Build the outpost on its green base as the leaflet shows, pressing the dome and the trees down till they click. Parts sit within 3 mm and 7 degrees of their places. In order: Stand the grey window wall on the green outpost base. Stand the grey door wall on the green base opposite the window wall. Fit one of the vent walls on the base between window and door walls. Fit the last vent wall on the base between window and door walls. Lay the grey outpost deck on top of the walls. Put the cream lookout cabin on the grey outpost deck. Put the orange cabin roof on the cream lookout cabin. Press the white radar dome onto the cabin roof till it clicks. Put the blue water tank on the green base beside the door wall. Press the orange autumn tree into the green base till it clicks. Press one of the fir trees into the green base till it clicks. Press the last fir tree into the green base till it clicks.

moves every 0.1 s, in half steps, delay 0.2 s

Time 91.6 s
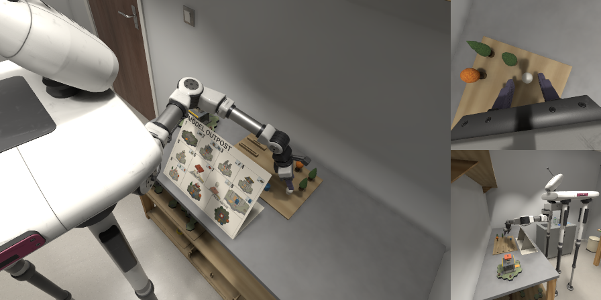C548 R589718401543590491481500402049e483642439

hold
hold
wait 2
Re508476494
Re513456490
Re514440486
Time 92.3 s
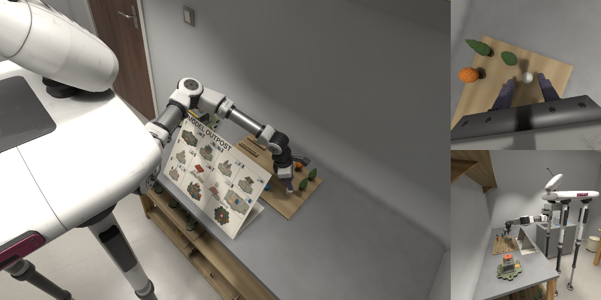C548 R589718401543590491481500402049e483641439

R501500499e518438482
Re518440479
hold
Re506480492
hold
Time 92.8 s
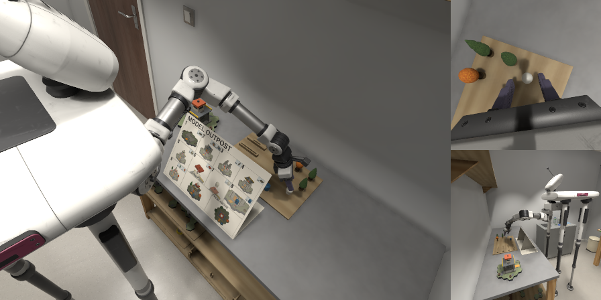C548 R589718401543590491481500402049e487627435

hold
R500500500
hold
R500512500
R500536500
R504552499501498501500
